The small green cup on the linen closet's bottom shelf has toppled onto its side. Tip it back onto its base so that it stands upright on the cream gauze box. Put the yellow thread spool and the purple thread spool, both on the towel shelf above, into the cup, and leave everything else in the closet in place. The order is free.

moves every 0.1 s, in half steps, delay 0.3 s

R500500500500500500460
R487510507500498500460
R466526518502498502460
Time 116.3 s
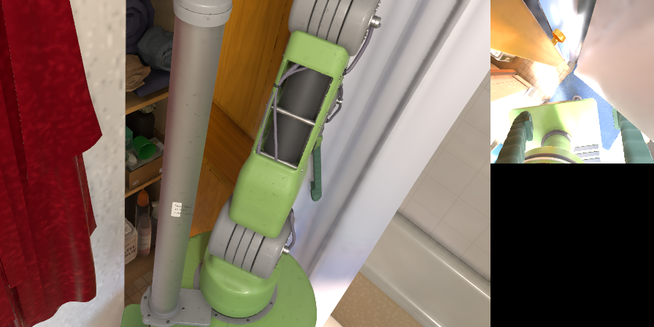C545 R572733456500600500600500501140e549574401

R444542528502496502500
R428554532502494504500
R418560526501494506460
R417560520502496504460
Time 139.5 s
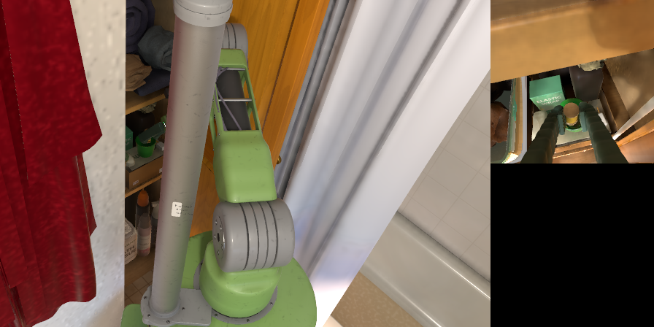C545 R472795559460579546576500565024e516644475

R481512522517476492500
R484520518517482494500
R493522511510490497513
R497516506
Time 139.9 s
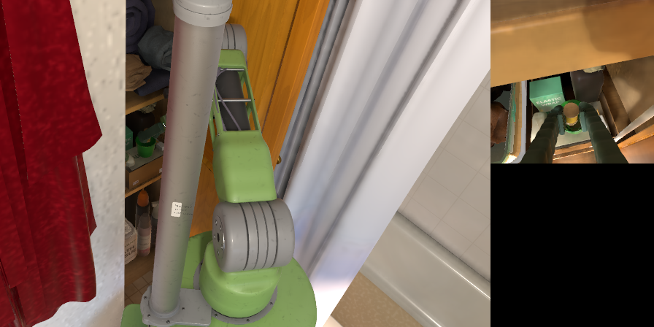C545 R471795560460578547574497568024e516646475

hold
hold
hold
hold
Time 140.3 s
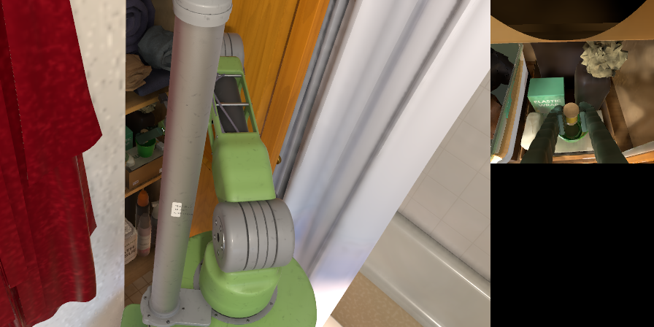C545 R469799563457576549566490574024e515652477

hold
hold
R514486488495510505500
R525468473491520511500
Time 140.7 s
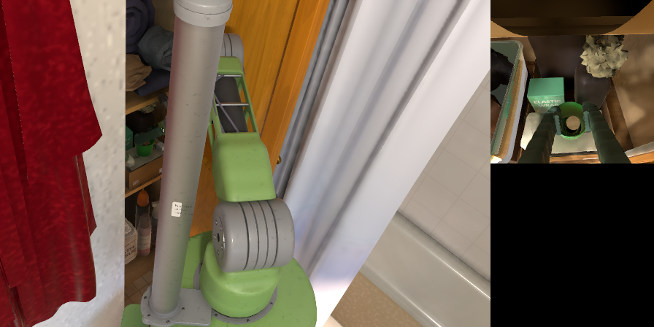C545 R469799563457576549567490574037e515652477

R529450459494516513500
R529446445500508514500
R528442437507502513500
R526436433510498513507
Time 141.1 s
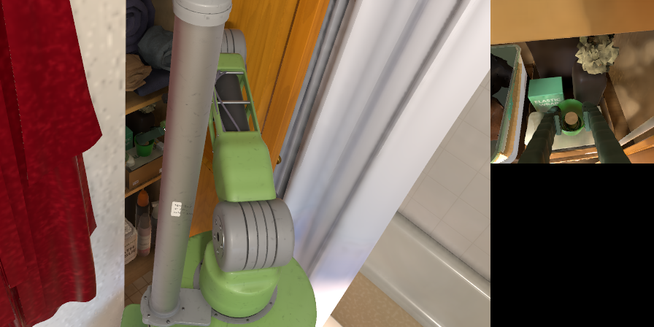C545 R472794559458575550573496568037e518643475

R516430431514494514500
R506426434516494516500
R489422442520494521500
R476418451523494523500
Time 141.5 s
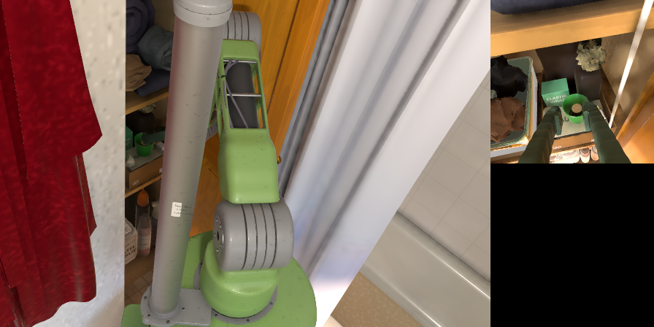C545 R479780545451567556575499566037e524631471

R469418456525494525500
R463418459525494525500
R460416461525494527500
R460414465525494527500
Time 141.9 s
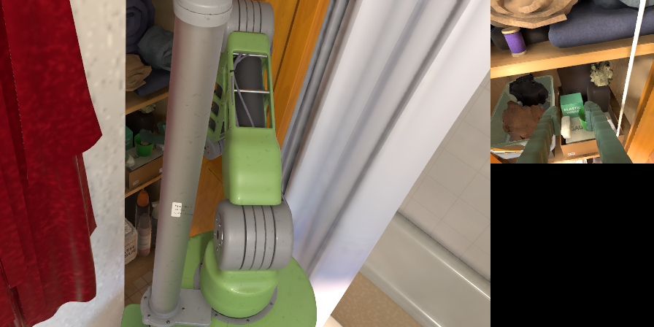C545 R476763532441550563573499569044e526625469

R463412473523494523500
R462414483518496518500
R464436498512498514500
R471464511507498509500
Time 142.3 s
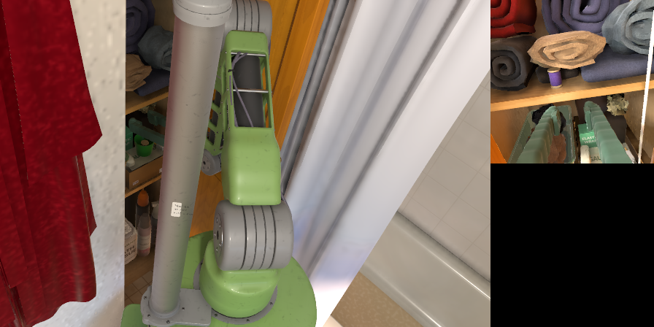C545 R469747525433530568571500570044e525625469

R482484512
hold
hold
hold
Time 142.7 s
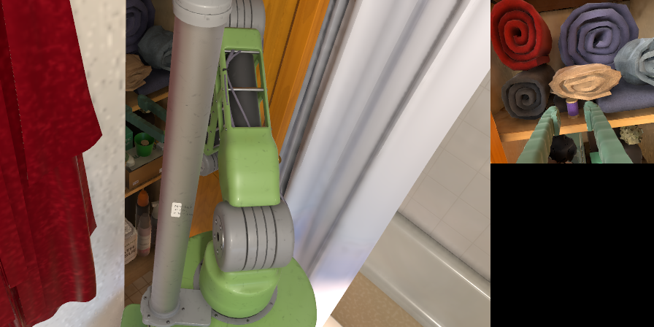C545 R462732524430516569570500571044e520622466

hold
hold
R481500520
R463498538
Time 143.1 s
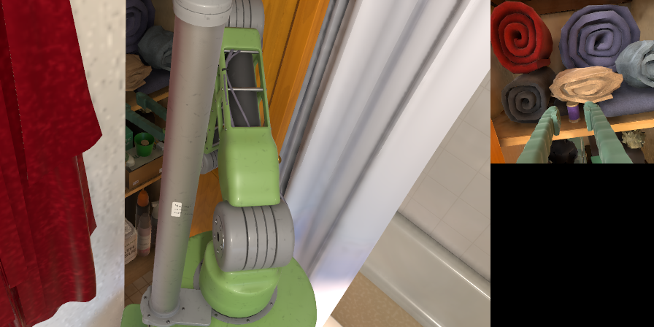C545 R461732524429516569570500572044e520622466

R459498541
R468498534
R472500529
R477500525502502500500
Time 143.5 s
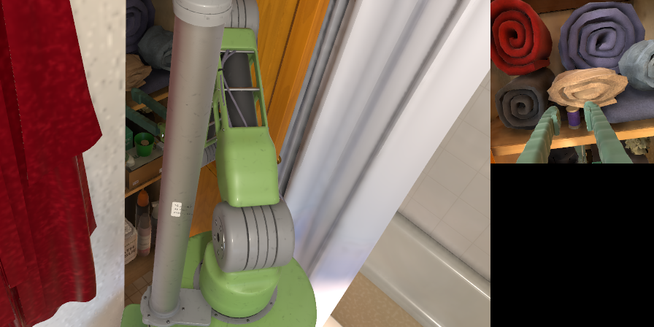C545 R455732531429516569570500572044e516623465

R486500514
R496498503500500500500
hold
R500500500500500500475
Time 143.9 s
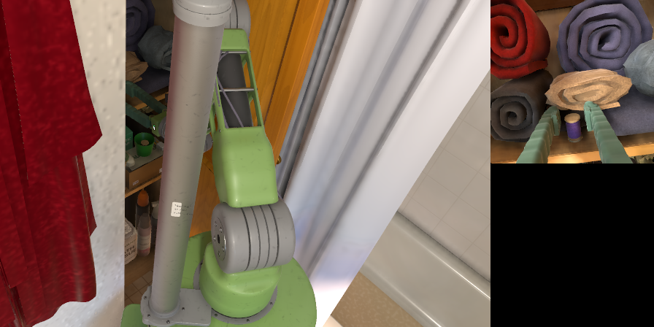C545 R450732536430515569570499571044e513624465

hold
R498502502
hold
hold
hold
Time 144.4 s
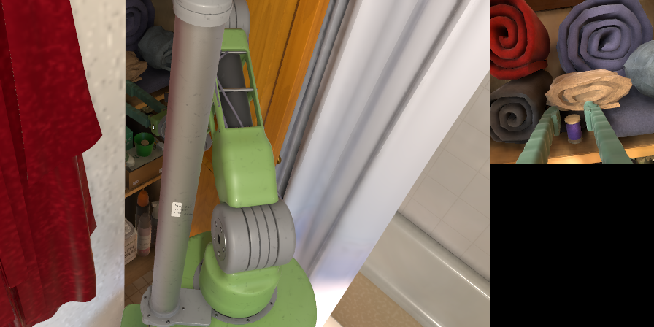C545 R450732536430515569570500571042e513624465

R500500500
hold
hold
R500500500500500500490
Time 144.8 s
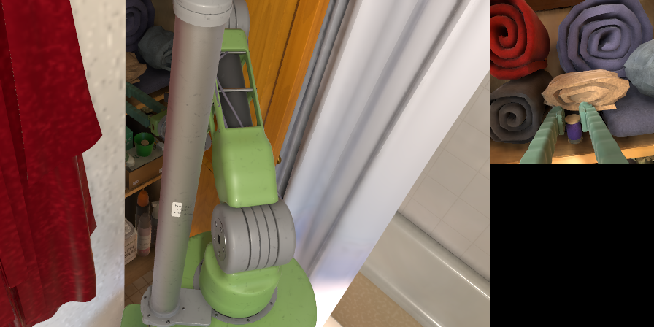C545 R450732536430515569570500571026e513624465

hold
hold
hold
hold
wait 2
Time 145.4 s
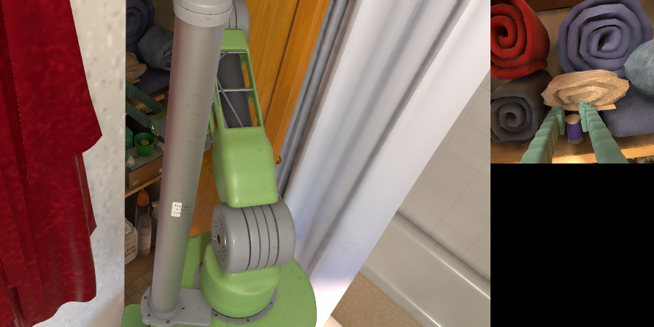C545 R450732536430515569570500571025e513624465

R507490493
R516482486498498500500
R527478475
R541480465498500500500
R560490457497500496500
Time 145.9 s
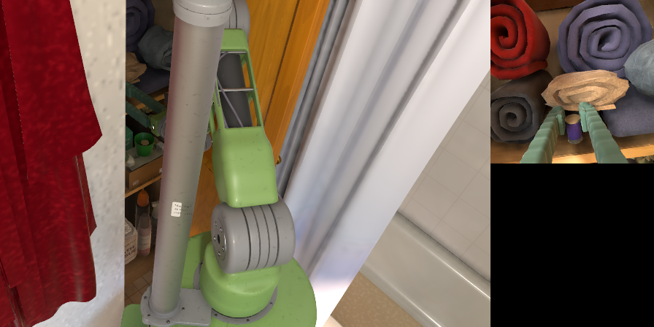C545 R451731535430515569570500571025e513623464

R574506459493500493500
R564542490487502488500
R544578521482506482500
R532594538478508479500
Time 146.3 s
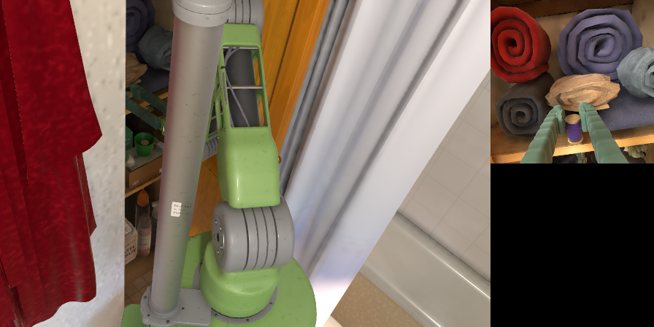C545 R462727527430519569570500571025e524615462

R533594540476510479500
R531592540477508477500
R527592542479508477500
R521590545480508479500
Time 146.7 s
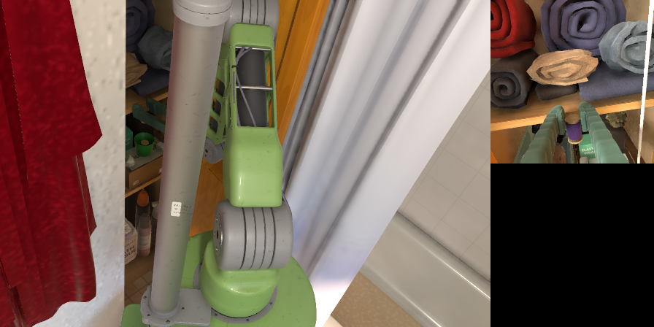C545 R472744531436536568573501568025e527619465

R512588550482508484500
R497584556488504486500
R485578561493502489500
R474572565499500492500
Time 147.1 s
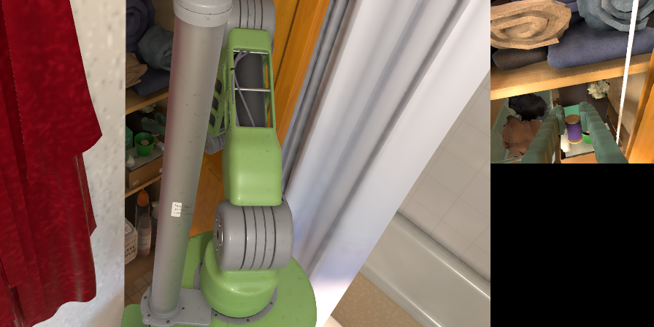C545 R477764541446555564576500565025e525626469

R466564564503498494500
R469550553
R475534537502500496500
R486516518502500498500
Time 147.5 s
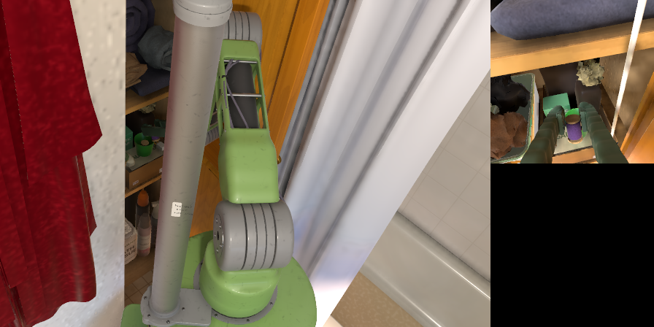C545 R474782555450562561576498565025e520641475

R495504505
hold
hold
R498508504483514506500
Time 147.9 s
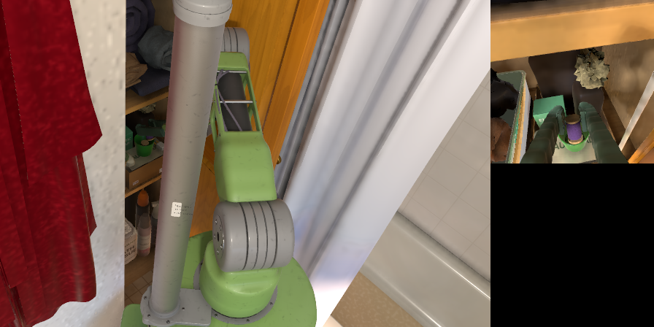C545 R469788562451562561576496565025e518648476

R495518509464528514500
R493522511458536515500
R493524509458536513500
R495524507471528511500
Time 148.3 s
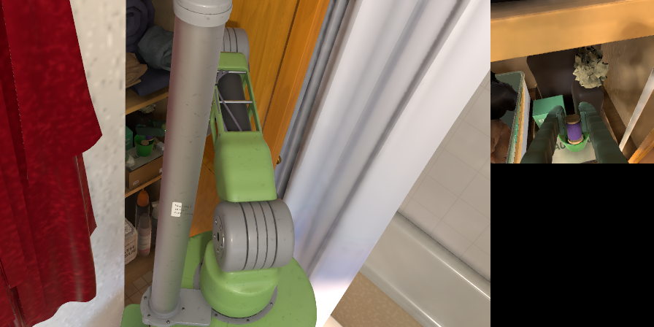C545 R469790562453565559580504559025e516647476

R499524506483518506500
R500522502492510503500
R500518500
R500512502
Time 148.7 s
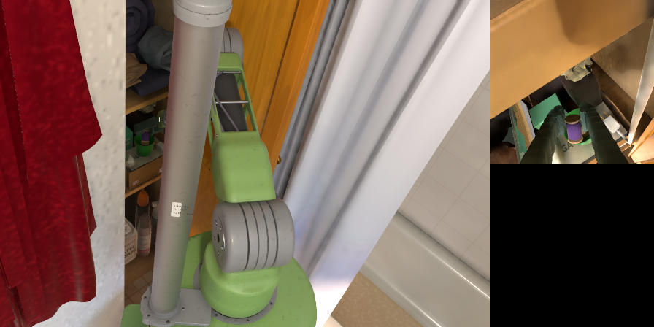C545 R468795564459576551590525536025e514649476

R500508502502500500500
R498504500504498500500
R498502498508496503500
R500500498517494508500
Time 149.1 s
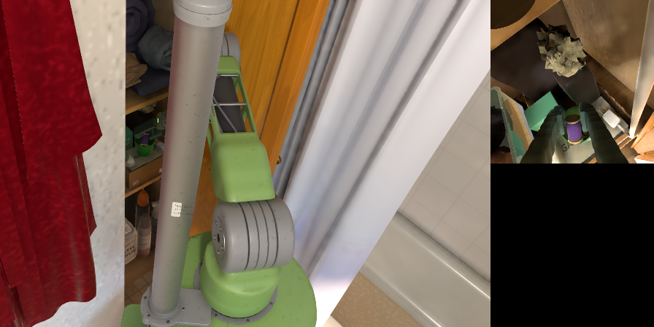C545 R468798565460576550591526533025e513652476

R500498498525492509500
R500496496531490510500
R500496496535490510500
R501498494539490511500
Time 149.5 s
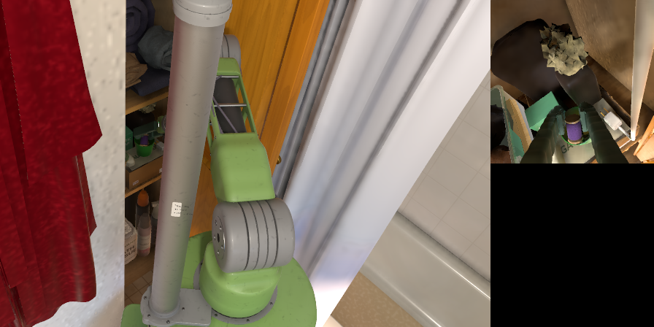C545 R467799564455570556589526538025e515654477

R501500490539488509500
R501500490541488509500
R501502490543490509500
R499504488543492507500
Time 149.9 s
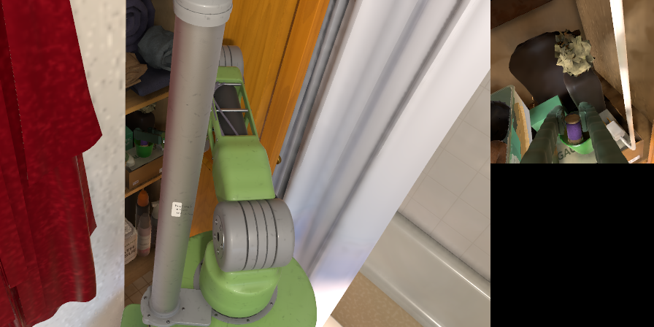C545 R467798563446550568584520551025e518666480

R499502488538494505512
R501500492522498503500
R500500498508500503500
hold
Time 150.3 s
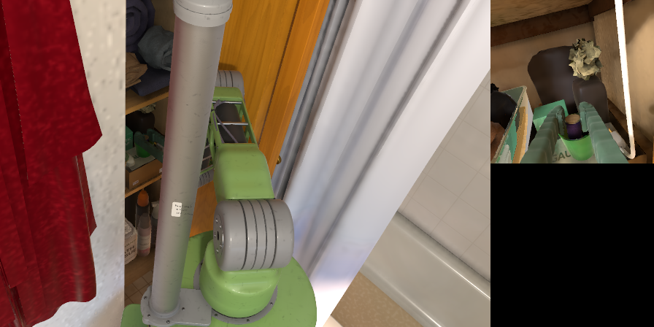C545 R468799561439525576579506561025e521685481

hold
hold
hold
hold
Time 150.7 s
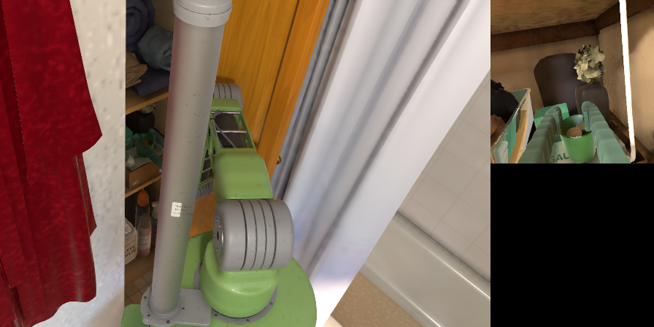C545 R468798560439519577578503562037e521688480

R510484487
R521468474496500498540
R527460461491500491540
R524460449484500484540
R523460442478498481540
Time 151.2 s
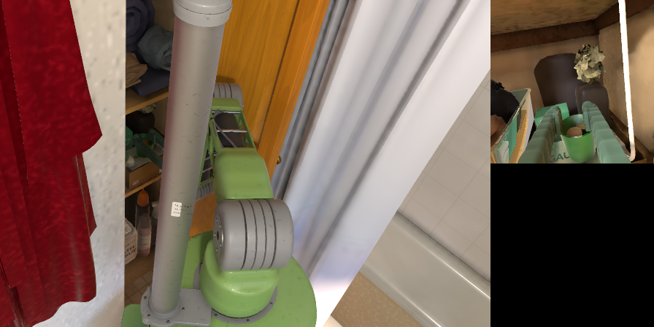C545 R469796558439520577579503562037e523682481

R523458440476498479540
R523460440475498477540
R521462440474498479500
R520468448480498483500
